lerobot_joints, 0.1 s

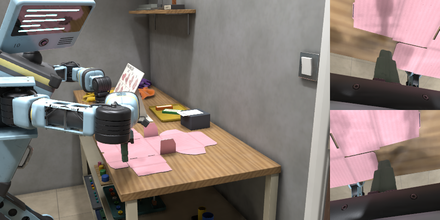R joints 117 50 -94 126 84 -87 77, 410 -196 47, 1 -1 -100, 0 -100 1, 0. L joints 117 49 -93 125 85 -87 75, 416 197 48, 0 1 -100, -1 -100 -1, 0. Torso joints 363. Base. Camera 111 -1404 572, 34 90 -27, 93 -36 -2
{"right_j1.pos": 116.9, "right_j2.pos": 49.5, "right_j3.pos": -93.7, "right_j4.pos": 126.3, "right_j5.pos": 83.9, "right_j6.pos": -86.8, "right_j7.pos": 77.3, "right_grip.pos": 0, "left_j1.pos": 116.8, "left_j2.pos": 49.2, "left_j3.pos": -93.3, "left_j4.pos": 124.5, "left_j5.pos": 84.9, "left_j6.pos": -87.0, "left_j7.pos": 75.0, "left_grip.pos": 0, "t1.pos": 362.8, "forward.pos": 0.0, "left.pos": 0.0, "turn_left.pos": 0.0}

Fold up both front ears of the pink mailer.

{"right_j1.pos": 116.2, "right_j2.pos": 49.9, "right_j3.pos": -94.0, "right_j4.pos": 127.0, "right_j5.pos": 83.2, "right_j6.pos": -86.4, "right_j7.pos": 77.7, "right_grip.pos": 0, "left_j1.pos": 116.2, "left_j2.pos": 49.7, "left_j3.pos": -93.6, "left_j4.pos": 125.3, "left_j5.pos": 84.3, "left_j6.pos": -86.5, "left_j7.pos": 75.4, "left_grip.pos": 0, "t1.pos": 362.9, "forward.pos": 0.1, "left.pos": 0.2, "turn_left.pos": 0.0}
